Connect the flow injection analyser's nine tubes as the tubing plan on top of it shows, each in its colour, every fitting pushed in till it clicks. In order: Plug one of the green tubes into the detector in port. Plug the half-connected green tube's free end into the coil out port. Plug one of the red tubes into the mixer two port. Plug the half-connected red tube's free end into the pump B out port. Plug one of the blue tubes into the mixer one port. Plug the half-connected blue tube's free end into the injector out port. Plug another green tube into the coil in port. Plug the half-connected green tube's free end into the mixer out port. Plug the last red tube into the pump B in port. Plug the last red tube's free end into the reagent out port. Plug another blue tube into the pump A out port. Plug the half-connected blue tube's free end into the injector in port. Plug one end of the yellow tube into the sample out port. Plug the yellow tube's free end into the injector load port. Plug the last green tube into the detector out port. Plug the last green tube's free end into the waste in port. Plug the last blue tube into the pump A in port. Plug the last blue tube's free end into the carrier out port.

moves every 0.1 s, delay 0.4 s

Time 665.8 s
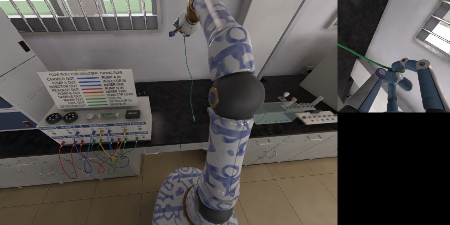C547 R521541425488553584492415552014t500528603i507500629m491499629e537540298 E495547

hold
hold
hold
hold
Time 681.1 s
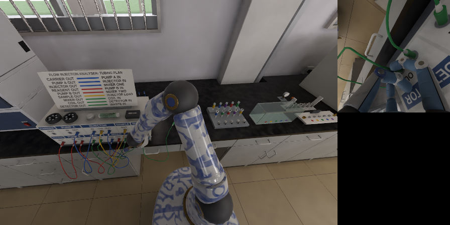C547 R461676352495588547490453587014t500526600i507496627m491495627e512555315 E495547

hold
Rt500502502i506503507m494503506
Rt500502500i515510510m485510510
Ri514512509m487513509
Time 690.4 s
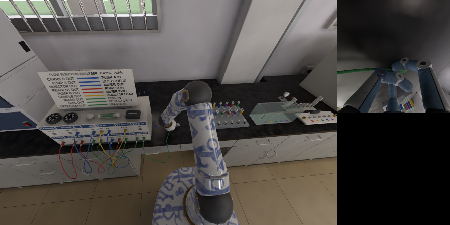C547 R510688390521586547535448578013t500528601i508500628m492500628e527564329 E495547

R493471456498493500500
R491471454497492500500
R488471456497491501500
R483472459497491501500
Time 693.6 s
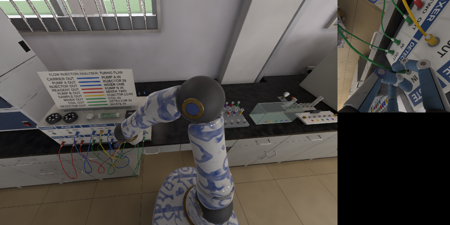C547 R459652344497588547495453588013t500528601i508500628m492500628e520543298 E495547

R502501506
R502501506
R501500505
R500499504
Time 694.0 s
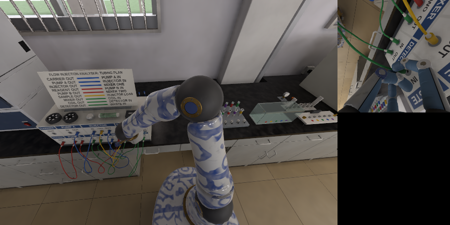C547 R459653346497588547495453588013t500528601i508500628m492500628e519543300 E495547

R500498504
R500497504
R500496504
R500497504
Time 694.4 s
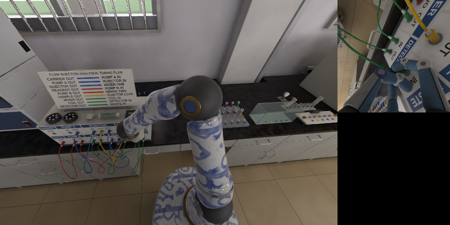C547 R460653348497588547495453588013t500528601i508500628m492500628e519544301 E495547

R501498505
R501499505
R500499505
hold
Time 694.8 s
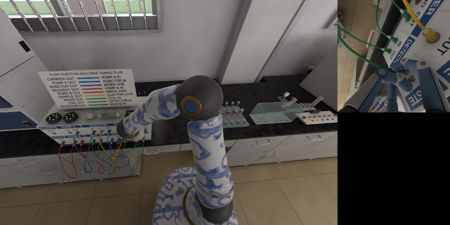C547 R460652349497588547495453588013t500528601i508499627m492499627e520544301 E495547

hold
hold
hold
hold
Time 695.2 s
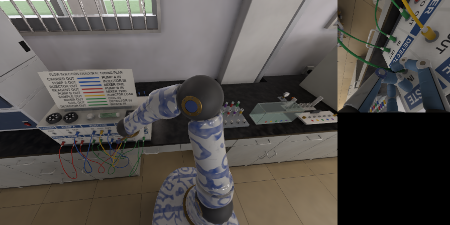C547 R460652350497588547495453588014t500528601i508498626m492498626e520544301 E495547

hold
R501500507
R501500510
R501500513
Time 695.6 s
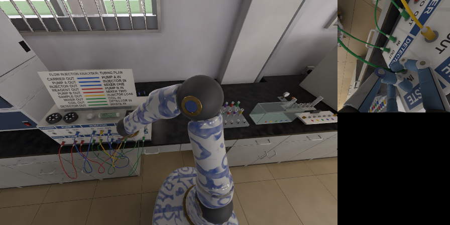C547 R460652350497588547495453588014t500528601i508498626m492498626e520544301 E495547

R501500514
R501500513
R501500510t500500501
R501500510t500500502
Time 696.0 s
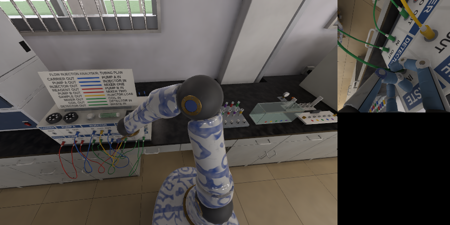C547 R460652351497588547495453588015t500528601i508495625m492495625e520544302 E495547

R501500509
R500500504
R499500498
R500500495
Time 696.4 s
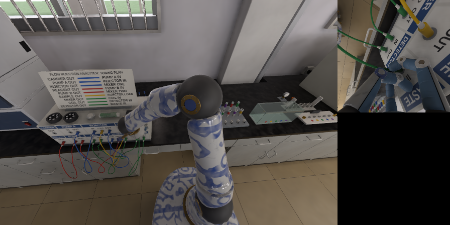C547 R460652353497588547495453588017t500528601i508493624m492494624e520544303 E495547

R500500494
R500500496
hold
hold
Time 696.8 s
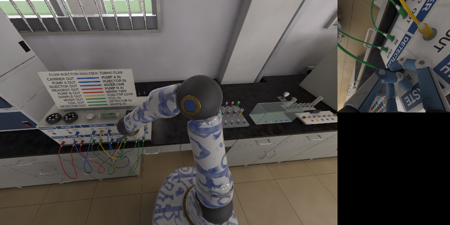C547 R460652351497588547495452588015t500528603i508496626m492496625e520544302 E495547

hold
hold
hold
R500499499
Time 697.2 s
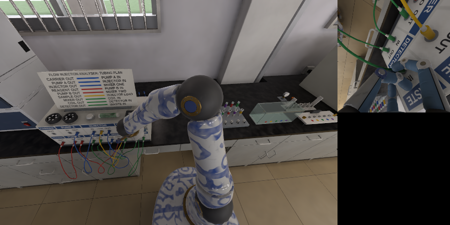C547 R460652350497588547495453588014t500528603i508499627m492499627e520544301 E495547

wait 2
R500499499t500500497i506503507m494503507
Rt500500498i515509510m485510510
Ri514512510m486512510
Rt500500501i513511508m485514508
Ri499502504m501502504
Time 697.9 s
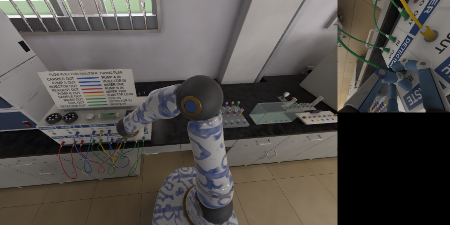C547 R460652350497588547495453588014t500528603i508500628m491500628e520544301 E495547

Rt500500502i493497503m508496503
Rt500500501i492496502m508495502
Ri495498503m506497503
Ri499500503m502499503
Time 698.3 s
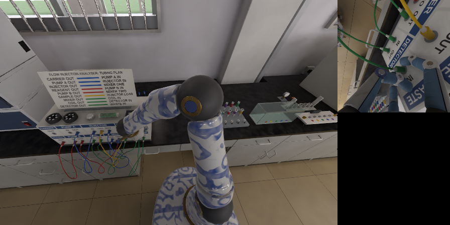C547 R460652350497588547495453588038t500528601i523512640m476513640e520543300 E495547

Ri501501503m500501503
Ri501501502m499501502
hold
Ri500500501m500500501
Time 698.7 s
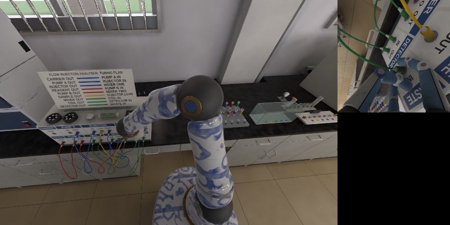C547 R460652350497588547495453588027t500528602i515509644m484509644e520543301 E495547

hold
hold
R501500500
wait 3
R500493499
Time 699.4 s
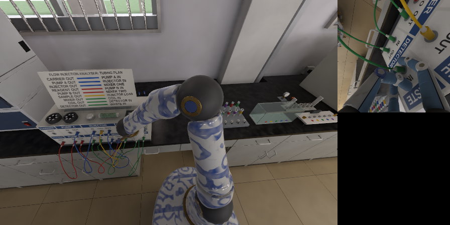C547 R460652350497588547495453588029t500528602i517510647m483510647e520543300 E495547

R500486497
R500482495
R501481493
R501479491
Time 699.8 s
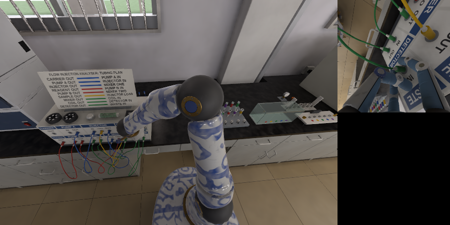C547 R460652350497588547495453588029t500528602i517510647m483510647e520543300 E495547

R501480490
R500488493
R500496498
hold
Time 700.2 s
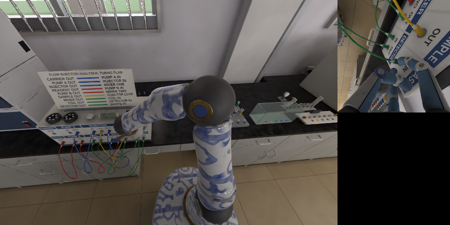C547 R460644347497588547495453588029t500528602i517510647m483510647e523541295 E495547

hold
R512495498500498500500
R524490496500495500500
R536486496500493500500
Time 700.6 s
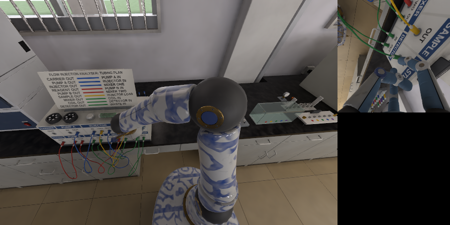C547 R460640345497588547495453588028t500528602i517510647m483510647e525538291 E495547

R544487499500491500500
R548491509500488500500
R547494520500485500500
R544499530501483500500
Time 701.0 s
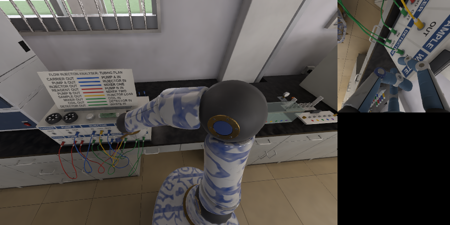C547 R465638344495588547492453588029t500528602i517510647m483510647e528536284 E495547

R541503534502482500500
R538506536501482500500
R535507538501481500500
R529509540502481501500
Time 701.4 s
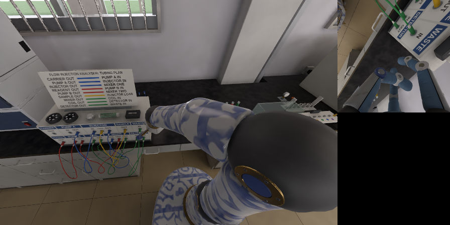C547 R484634348487588546477453585028t500528602i517510647m483510647e533533266 E495547

R521511540503481501500
R512513540503480501500
R505516541502479502500
R502517542502478503500e513521554
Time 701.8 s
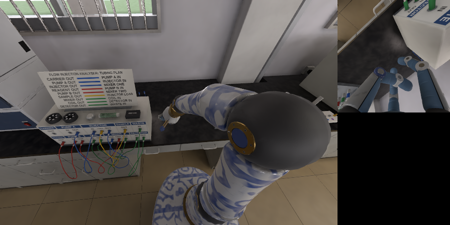C547 R501636365473587541453451574029t500528602i517510647m483510647e536534274 E495547

R500518542503478503500e513526553
R499518542503479503500e514531551
R499517542502479502500e514535549
R499516538502481502500e512536544
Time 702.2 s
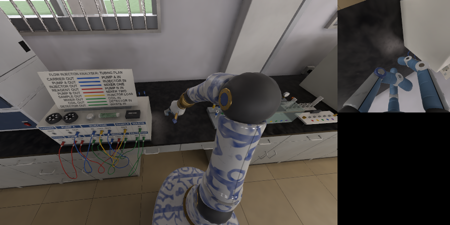C547 R506641380461586534437448558028t500528602i517510647m483510647e541539295 E495547

R499514532502484502500e508533535
R499509521502489502500
R499503509
R500500502
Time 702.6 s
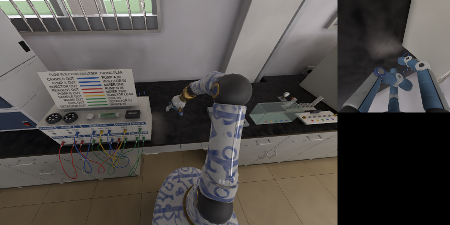C547 R506650400448583520423445532028t500528602i517510647m483510647e546552317 E495547

hold
hold
B503499500
B509498500
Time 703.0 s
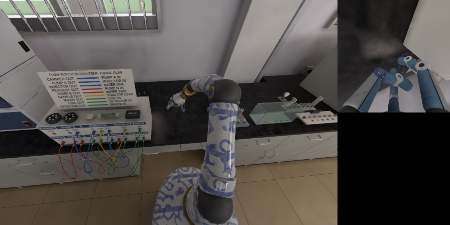C547 R505653407444582514421443521029t500528602i517510647m483510647e548562328 E495547

B518496500
B526494500
B532493501
B536492501
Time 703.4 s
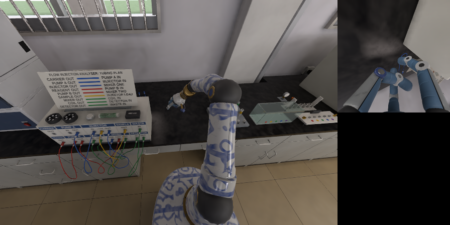C547 R505653408445582515421443521028t500528602i517510647m483510647e548562328 E495547

B535492500
B533493500
B529494500
B522495501
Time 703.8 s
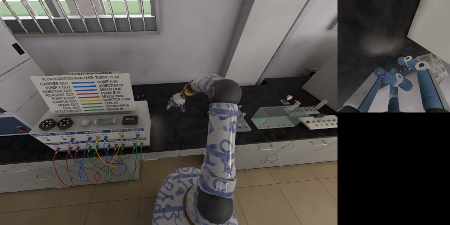C547 R505653407444582515421443521029t500528602i517510647m483510647e548562326 E495547

B512497501
hold
hold
hold
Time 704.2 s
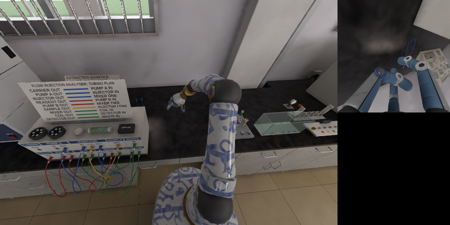C547 R505653407445582515421443521028t500528602i517510647m483510647e548562326 E495547

hold
R491504501500498500500
R481509503500495501500
R471514505500493501500
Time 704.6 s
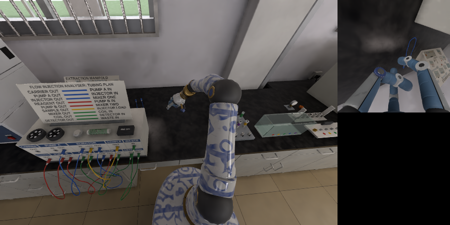C547 R505653407445582515421443521029t500528602i517510647m483510647e548562328 E495547

R467517505500491501500
R464518505501491501500
R463519505501491501500
R462518505500491501500
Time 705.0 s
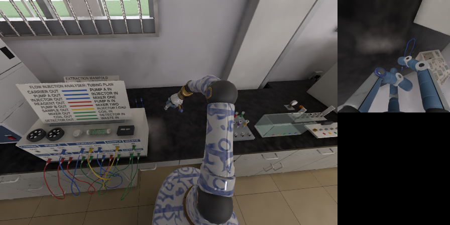C547 R500656408443581512420442517028t500528602i517510647m483510647e547564330 E495547

R463516505500492501500
R466514503501493501500
R469511500501495501500
R470509498501497501500
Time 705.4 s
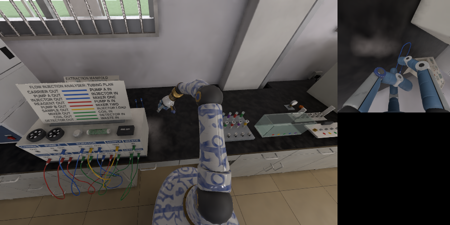C547 R484663410441581504419441506028t500528602i517510647m483510647e541574337 E495547

R470508498
R469507497500499500500
R471507497500499500500
R472506497500499500500
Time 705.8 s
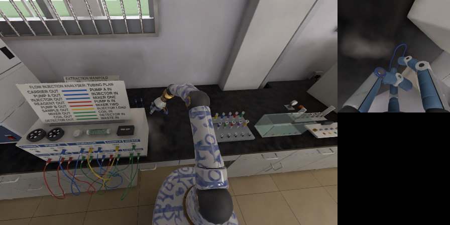C547 R470669411440580498420440498029t500528602i517510647m483510647e533584342 E495547

R477505498
R486503499501499501500
hold
R500500499500500500500
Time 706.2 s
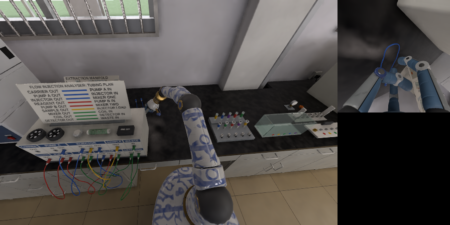C547 R459672410440580497420440497028t500528602i517510647m483510647e526589343 E495547

hold
hold
R499508503
R498517505500500499500
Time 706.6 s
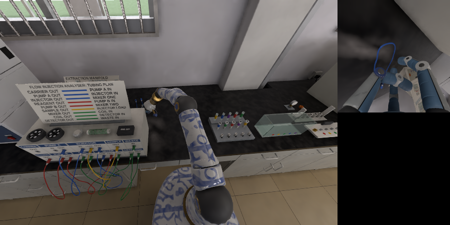C547 R452673409440580497420440496029t500528602i517510647m483510647e522592344 E495547

R498523505
R499523504501500499500
R499520502
R501515500
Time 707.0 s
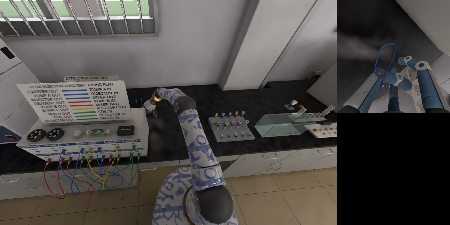C547 R452676410440580497420440496028t500528602i517510647m483510647e521593344 E495547

R511507496500502500500
R523503492500504499500
R532502488500505499500i501497500m500495499e519471496
R536502485499506498500i502494500m500492499e522470494
